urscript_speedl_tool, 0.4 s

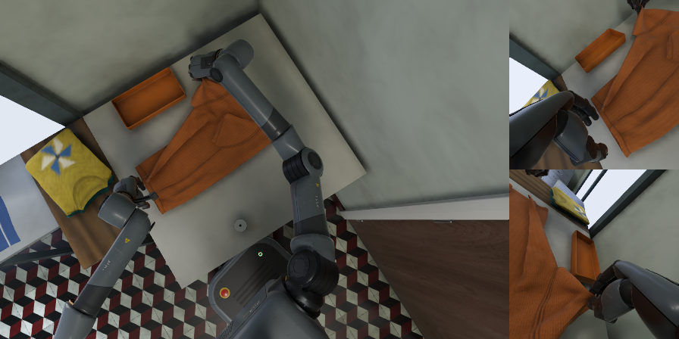R -166 1181 456, -7 98 16, -100 -7 0, 0, tips 17 44 121, 24 57 124, 6 56 124, -13 50 121. L -344 1167 68, 18 95 -26, 47 -32 -83, 44, tips 17 -17 124, 26 -77 125, 6 -77 125, -15 -77 121. Base. Camera 2049, 0 99 13, 100 0 0

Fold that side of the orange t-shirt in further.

speedl(in_tool([0.029, -0.032, -0.089, -0.12, -0.20, -0.15]), a=5) # right
rq_move(255) # right
set_thumb([0.000, 0.000, 0.000]) # right
set_index([0.000, 0.000, 0.000]) # right
set_middle([0.000, 0.000, 0.000]) # right
set_ring([0.000, 0.000, 0.000]) # right
speedl(in_tool([0.000, 0.000, 0.000, 0.00, 0.00, 0.00]), a=5) # left
rq_move(138) # left
set_thumb([0.000, 0.000, 0.000]) # left
set_index([0.000, 0.000, 0.000]) # left
set_middle([0.000, 0.000, 0.000]) # left
set_ring([0.000, 0.000, 0.000]) # left
set_base([0.000, 0.000, 0.000])
